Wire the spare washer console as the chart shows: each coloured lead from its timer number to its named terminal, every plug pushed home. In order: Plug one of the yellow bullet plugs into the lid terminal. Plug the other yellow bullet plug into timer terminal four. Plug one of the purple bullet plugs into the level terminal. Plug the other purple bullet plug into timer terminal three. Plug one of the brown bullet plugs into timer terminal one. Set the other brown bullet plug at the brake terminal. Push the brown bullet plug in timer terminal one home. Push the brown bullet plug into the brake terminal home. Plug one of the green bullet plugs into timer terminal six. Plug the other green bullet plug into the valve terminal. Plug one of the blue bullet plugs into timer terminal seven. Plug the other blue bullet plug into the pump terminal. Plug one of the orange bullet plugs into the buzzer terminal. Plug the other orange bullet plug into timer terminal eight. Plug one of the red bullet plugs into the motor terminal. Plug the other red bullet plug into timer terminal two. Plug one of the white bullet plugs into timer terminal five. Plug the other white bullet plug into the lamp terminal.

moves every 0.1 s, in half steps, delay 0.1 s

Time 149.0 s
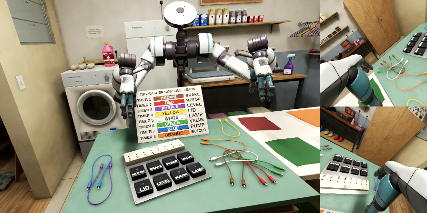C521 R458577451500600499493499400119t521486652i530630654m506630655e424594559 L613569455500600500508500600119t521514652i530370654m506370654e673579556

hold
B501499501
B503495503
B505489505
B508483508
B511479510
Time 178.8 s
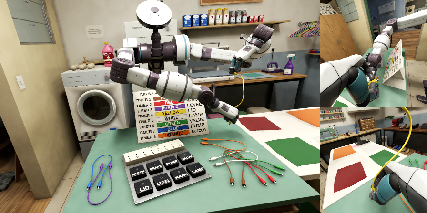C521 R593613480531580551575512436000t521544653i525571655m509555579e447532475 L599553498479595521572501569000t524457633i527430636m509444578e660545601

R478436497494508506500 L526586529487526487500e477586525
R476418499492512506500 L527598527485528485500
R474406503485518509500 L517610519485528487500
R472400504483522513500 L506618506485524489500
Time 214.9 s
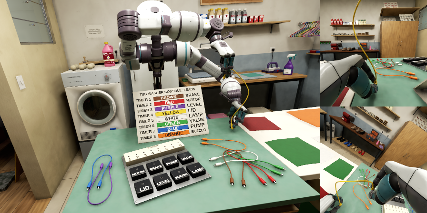C521 R579546475503600500511500401000t523544653i526571655m509555579e460482483 L598625484455576453467535588000t521456653i524430654m509445579e636585645

R414532425503500490500 L494426496
R416530425501500490500 L489410485502500498500
R416532425501500488500e390540490 L479408473504502500500
R414532423503500488500e394540496 L466414458506504500500
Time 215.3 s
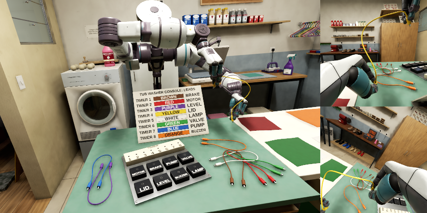C521 R559554457512599501511500401000t523544653i526571655m509555579e430491478 L597607482455577454467534588000t521456653i524430654m509445579e641580640

R420530428503502490500e402538503 L457428448506504500500e541470416
R431526438501500490500e420532506 L455446447504504500500e537468414
R441524447500500492500e432530506 L459460450504504500500
R446524453500500492500e440532507 L460470454506504500500
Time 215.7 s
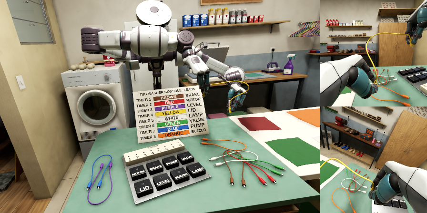C521 R545559444519598502511500401000t523544653i526571655m509555579e416497479 L588594473454578458469531590000t521456653i524430654m509445579e647575627

R448518455500500492500e441524511 L461470452506504500500e496522420
R448520455500500494500e445524511 L459478452506504500500e474556422
R445522451500502492500e447526511 L455482449506504502500e456580416
R437528443501502490500e439532515 L447482439506504502500e435598396
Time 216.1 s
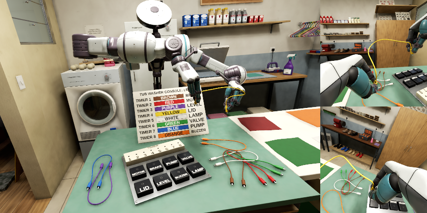C521 R533563434523597503511500401000t523544653i526571655m509555579e403503481 L580588463453580463472526592000t521456653i524430654m509445579e647580609

R427532436501500490500e435536519 L438480429508506500500e426586378
R420532430501500490500e435536523 L430482420508506498500e437550370
R416536425501500488500e437536525 L426484418508506498500t504482494m500499500e449522371
R416542427501500488500e441540525 L426492418510506499500
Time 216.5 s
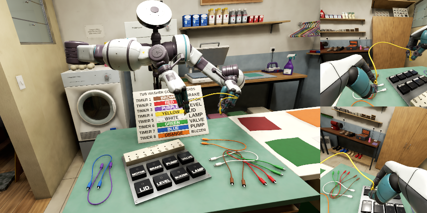C521 R519569421530595504511500401000t523544653i526571655m509555579e390509485 L567584449451582469475521595000t521456653i524430654m509445579e633596584

R416542427501502488500e449540523 L428490418510506501500
R418540427501502488500e455536522 L430490416508506500500
R418548429501500488500e461538520 L428498418508506498500
R420548430501500488500e469538516 L426498416508506498500
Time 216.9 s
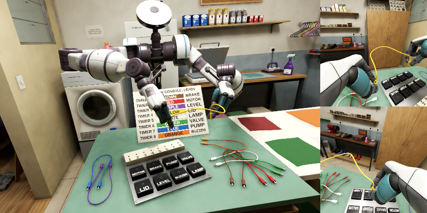C521 R501578405538593505511501401000t523544653i526571655m509555579e379517489 L551583431450584478480513597000t521456653i524430654m509444579e621597558

R420548428501502490500e477536515 L428496416508506498500
R424560432501502490500e485540511 L430502418510506499500
R425562434499500490500e489542509 L430500420508504500500
R433574442499500490500e498548506 L434500424508504500500
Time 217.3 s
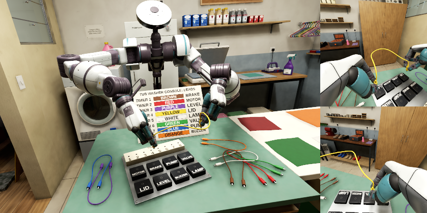C521 R484589389545589506511501401000t523544653i526571655m509555579e374526492 L536582413450586488486506599000t521456653i524430654m509444579e607593535

R445584451500502492500 L442502433506504498500
R466580468500502494500 L459500450504502498500
R487574487 L476504469
R500556500 L493500486500500500500
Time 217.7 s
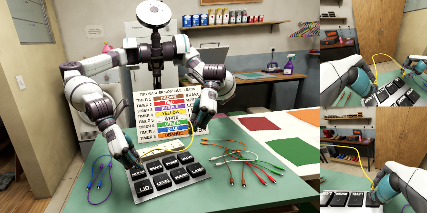C521 R472606379550587507511501401000t523544653i526571655m509555579e375537493 L522582399450587495489500599000t521456653i524430654m509444579e594587521

R504534502e506512498 L500498498
R502522502
R500514500
R500508500
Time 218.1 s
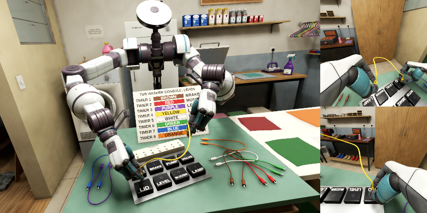C521 R472615379550586506511501401000t523544653i526571655m509555579e377541493 L522583398450587495490500599000t521456653i524430654m509444579e592586519

hold
L500500500
hold
hold
R504502500498500504500
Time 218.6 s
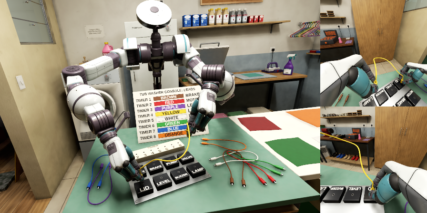C521 R472616379550586506510501401000t523544653i526571655m509555579e377541493 L521582397450587495489500599000t521456653i524430654m509444579e592586519

R508506500496500508500
R508512500
R502516500
R498518500
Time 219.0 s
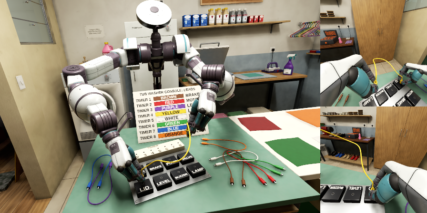C521 R473617379547588504511499401000t523544653i526571655m509555579e378541492 L521582397450587495489500599000t521456653i524430654m509444579e592586519

R498516500
R500516502
hold
hold
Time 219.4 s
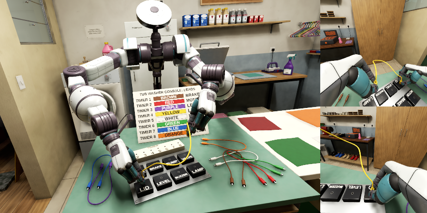C521 R473619379547588504510499401000t524544653i526571655m509555579e378542492 L521582398450587495489500599000t521456653i524430654m509444579e592586519

R498510500
hold
Rt502522491i503477490
R500512500t502525490i503474489
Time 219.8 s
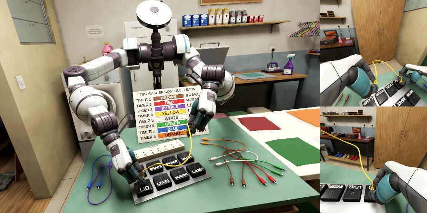C521 R473619379547588504510499401000t524544653i526571655m509555579e378542492 L521583398450587495489500599000t521456653i524430654m509444579e592587519

R500514500t502526490i502474488
R500514500i501474488
R498518500
R498522500
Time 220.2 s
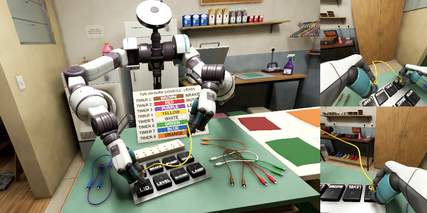C521 R473619379547588504510498401000t524545653i526571655m509555579e378542492 L521582398450587495489500599000t521456653i524430654m509444579e592586519

R498524502
R498524502
R498522502
hold
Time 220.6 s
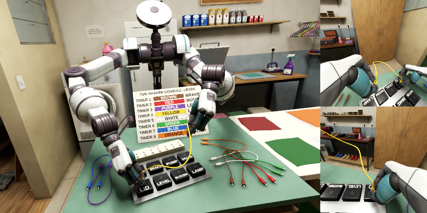C521 R473620379548588503510498401000t524544653i524571654m509555578e378543492 L521582398450587495489500599000t521456653i524430654m509444579e592586519

R500522500
hold
Rt501526490
hold
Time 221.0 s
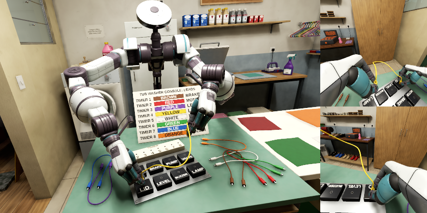C521 R473620378548588503510498401000t524544653i524570654m509555578e379543492 L521582398450587495489500599000t521456653i524430654m509444579e592587519

hold
hold
Le510494499
Re502500498 Le532474498
L500500496e550454499
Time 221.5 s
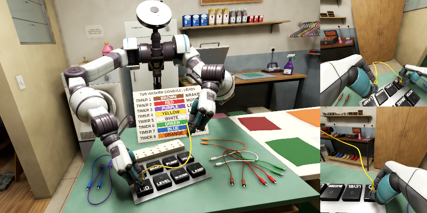C521 R473620378548588503510498401000t524544653i524570654m509555578e379544492 L521582398450587494489500599000t521456653i524430654m509444579e593586519

Le556442499
L502500496500500502500e554440499
Le550440499
Le544438496
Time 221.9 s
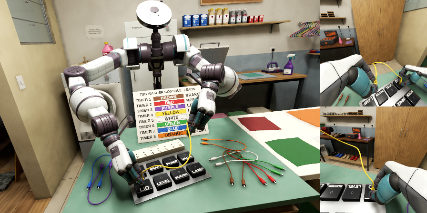C521 R473620378548588503510498401000t523544653i524570654m509555578e379543492 L521582398450587494489500599000t521456653i524430654m509444579e606572518

Le540436496
Le536436496
L500500494e532436496
Le526434495
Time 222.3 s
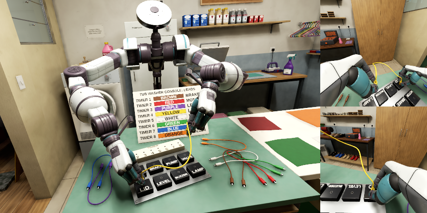C521 R473620379548588503510498401000t523544653i524570654m509555578e378543492 L521582398450586494489500599000t521456653i524430654m509444579e614558517

L500500496500500500500e524434495
Le520434497
Le516434497
L500498494e514432495
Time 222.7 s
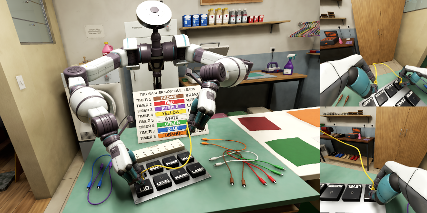C521 R473620379548588503510498401000t523544653i524570654m509555578e379543492 L521582398450586494489500599000t521456653i524430654m509444579e618543516

Le510434495
Lt505482493i503517493e506454496
hold
hold
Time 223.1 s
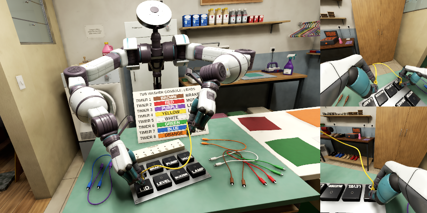C521 R473620378548588503510498401000t523544653i524570654m509555578e379543492 L521582398450586494489500599000t522456653i524430654m509444579e620534516

hold
L500502496
hold
Rt501523492i504478491
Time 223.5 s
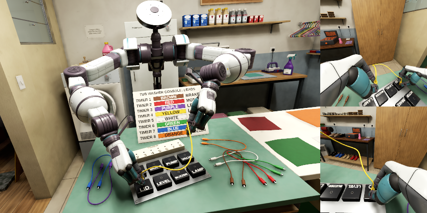C521 R473620378548588503510498401000t523544653i524570654m509555578e379543492 L521582398450586495489500599000t523455652i524430654m509444579e620534515

R500514500t500510497i501491497 L490504505500502500500
R502506500500500500500t500499500i500501500 L477504517500506500500
R502504500 L456502534500508500500
R500502500 L435500549500512500500t503482494e496496498
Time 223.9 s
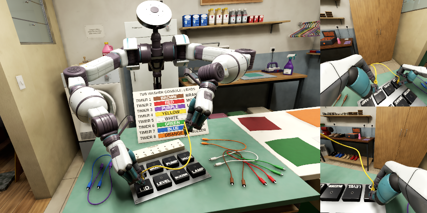C521 R473620378548588503510498401001t523542653i524572655m509555578e378543492 L518583401450586496492500600000t523455652i524430654m509444579e620534516

R500498500t500500499i500501500 L421502562500514500500e492496494
R498492500t500499500i499502500 L414504567500516500500e488502491
R494482500t500495500i499507500m500500502 L412516571502516500500e485512489
R490468497t499492500i499509500m500499506 L412522567500516500500e481514487
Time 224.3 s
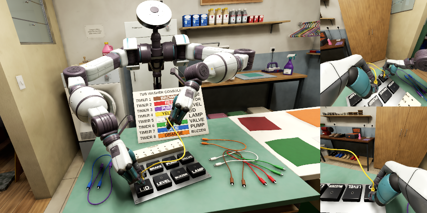C521 R473618378548588503510498401005t523540653i524575655m509555579e377542492 L499583416450587501504501600000t523456652i524430654m509444579e618535514

R484448499t499494500i499507500m500499505 L416540564502516500500
R476426501t499497500m500499509 L421556560502516500500
R466400504m500500505e463452516 L439574547500512500500t501482494i503518493
R453394514m500501505e455446524 L458592534500508502500
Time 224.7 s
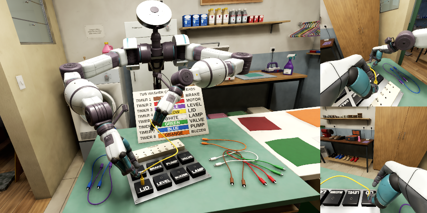C521 R469605378548588503510498401013t522534653i523582655m509554587e374537494 L484592428451587507514500599000t522456652i524430654m509444579e614539511

R442400531502498500500m500500503e440452539 L479592519
R431416548m500500503e427462552 L492580508500502500500
R420442568504498498500m500500503e416474570 L498558502
R413468583e414486579 L498540500
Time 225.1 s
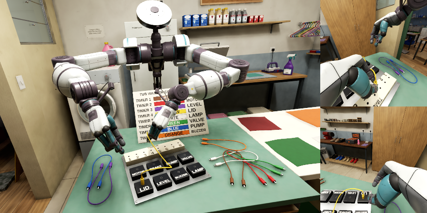C521 R455585386547588503510498401014t522534653i523582655m509554591e361527502 L480610432451587508516500599000t521456652i524430654m509444579e610550512

R411490591502498496500e413494589 L500522500
R413508593504498496500e421502592 L500518502
R423524584e433506587 L502508500
R436538571e450508571
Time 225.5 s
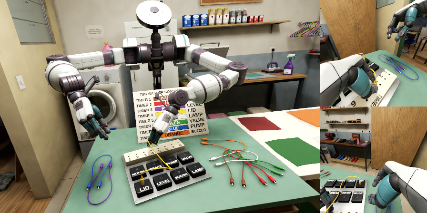C521 R437583405549587504511499401014t522534653i523582655m509554593e342525521 L479614432451587508516500599000t521456652i524430654m509444579e609554512

R459550546
R485540517
R500528502
hold
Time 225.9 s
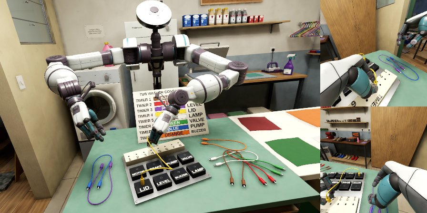C521 R430592414549587505511500401014t522534653i523582655m509554593e335527531 L479615432451587508516500599000t521456652i524430654m509444579e609553512

hold
hold
hold
hold
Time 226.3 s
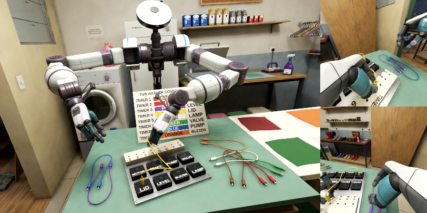C521 R430592414549587505511500401014t522534653i523582655m509554593e336527531 L479615432451587508516500599000t521456652i524430654m509444579e609553512

L504508502502500504500
L506514504504500506500
L508518506504500506500
L506516508502502506500
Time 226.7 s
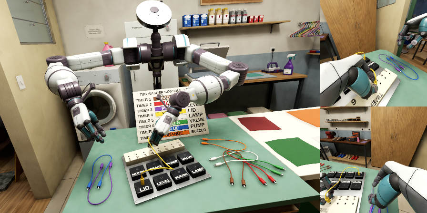C521 R430592413549587506511500401014t522534653i523582655m509554593e336527531 L480616432448585509516499599000t521456652i524430654m509444579e610555513

L504516506
L502516502500500502500
L500516500
L500518500
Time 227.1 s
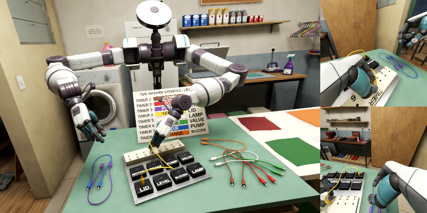C521 R430592413549587506511500401014t522534653i523582655m509554593e336527531 L481619433446584510517499599000t521455652i524430654m509444579e611557515

R500502500
hold
hold
hold
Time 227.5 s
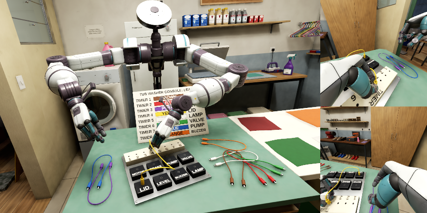C521 R430592414549587506511500401014t522534653i523582655m509554593e336527531 L481620433446583510517500599000t522455652i524430654m509444579e611558515

Lt502479492i504521491
L498514502t502476491i504524490e498498498
L498516502t502475491i504525490
L498520502
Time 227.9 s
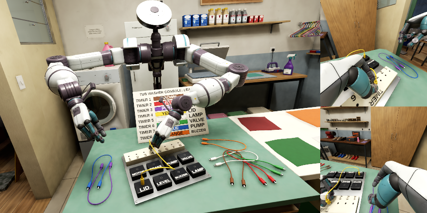C521 R430592414549587506511500401014t522534653i523582655m509554593e336527531 L481620433446583509517500599000t522455652i524430654m509444579e611557515

L498520502i503526489
L498508498t503482493
L500508498
L502514500t505506504i499495503m500501514
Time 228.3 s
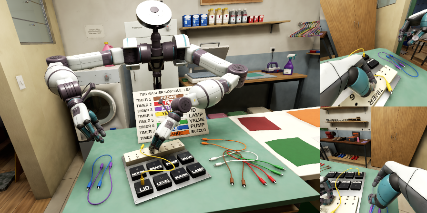C521 R429592414549587505511500401014t522534653i523582655m509554593e336527531 L480622433446584510517499599000t516447650i525437653m509444579e611558515

Lt505504504i499497503
L500502498500500500500t505503503i500500501
Lt504502501i501506498m500500503
Lt504489496i503518494m500500498
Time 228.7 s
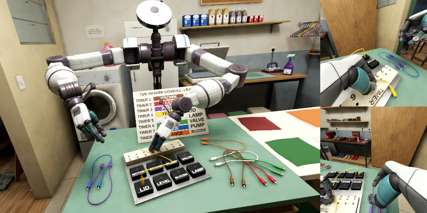C521 R430593414549587506511500401014t522534653i523582655m509554593e336527531 L481622433446584510517500599000t519448652i525433656m509445592e611558515

Lt505478491i504526489m500501496
Lt506475489i506528487
Lt506476489i505526487m500500496
Lt505484492i503519491m500500498
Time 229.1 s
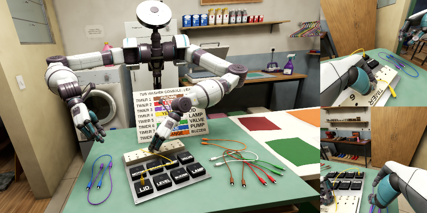C521 R430592414549587506511500401014t522534653i523582655m509554593e336527531 L480622433446584510517500599000t518447652i526436655m509446589e611558515

Lt504502498i501497499m500500502
Lt503520501i499481501m500500505
Lt502524502i498476503m500500505
Lt501519502i499481501
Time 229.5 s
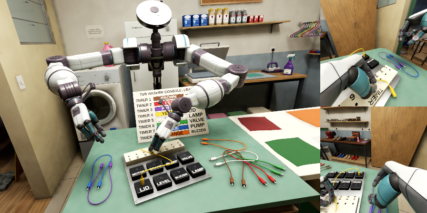C521 R430592413549587506511500401014t522534653i523582655m509554593e336527531 L480622433446584510517500599001t521457651i525426655m509446591e611558515

Lt500511501i499493500
hold
Lt500503501
Lt500501501i499501499
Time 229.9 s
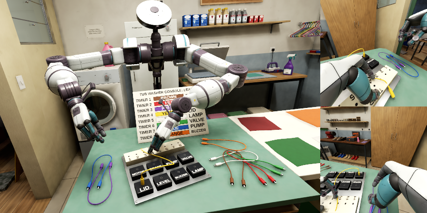C521 R430592413549587506511500401014t522534653i523582655m509554593e336527531 L480622433446584510517500599021t521472653i523414656m509446593e611558515

Lt501499501
hold
Lt500498501
Lt500497500i500501500
